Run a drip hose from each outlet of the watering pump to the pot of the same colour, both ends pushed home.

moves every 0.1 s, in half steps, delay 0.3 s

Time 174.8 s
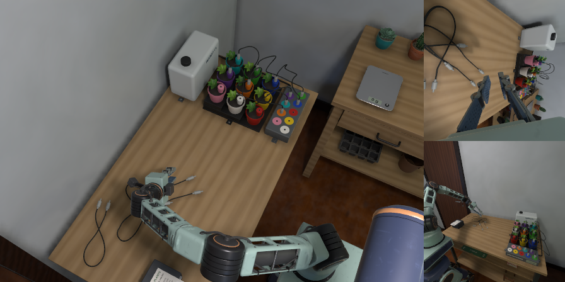C560 R464829405523572565495434575024e506734309

R440550461487456456500
R442552464485456457500
R444552467487456458500
R446554469485456460500
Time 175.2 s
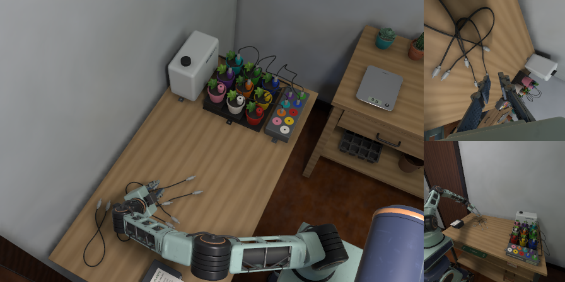C560 R451840397525571566450451572024e499745312

R456550477488462465500
R468544485490468471500
R482540495492476477500
R493534507494486484500
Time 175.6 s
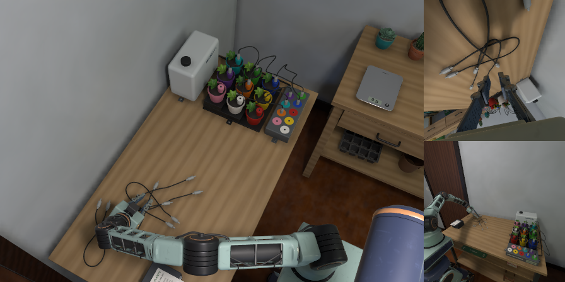C560 R440850390526570566421476556024e493760318

R498522508498492494500
hold
hold
R500498500498500501500
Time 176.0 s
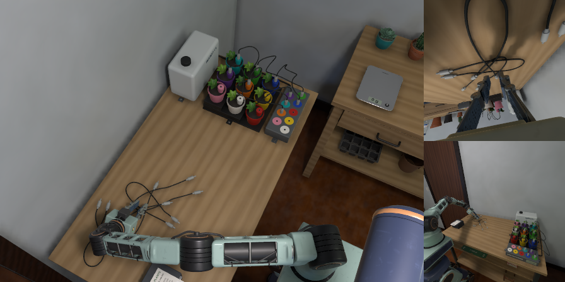C560 R434860388528569567408500538024e490771322

hold
R502502503
R508510516500502500500
R517518532500504500500
